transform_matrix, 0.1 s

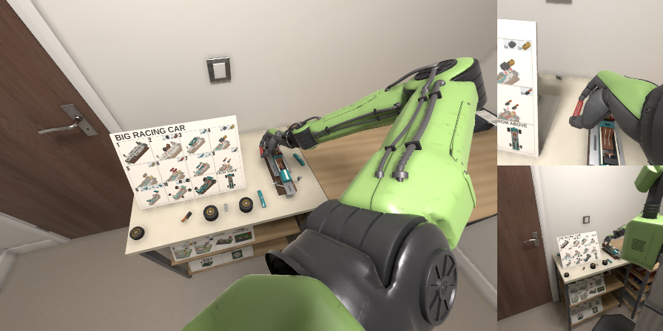R 472 -400 130, 26 43 -87, 84 -54 -1, 25, tips 17 20 125, 15 74 126, 7 45 63, -10 43 56. Base. Head -38 52. Camera 109 -47 675, 48 -38 -79, -61 -79 0
matrix: 0.471 0.844 0.257 0.472 0.728 -0.536 0.428 -0.400 0.499 -0.014 -0.867 0.130; gripper: 0.025; thumb: 0.017 0.020 0.125; index: 0.015 0.074 0.126; middle: 0.007 0.045 0.063; ring: -0.010 0.043 0.056
base: 0.000 0.000 0.000
head: -0.662 0.909

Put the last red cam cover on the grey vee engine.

matrix: 0.415 0.882 0.225 0.479 0.761 -0.472 0.445 -0.440 0.499 -0.013 -0.866 0.130; gripper: 0.010; thumb: 0.017 0.031 0.122; index: 0.017 0.061 0.123; ring: -0.010 0.042 0.056
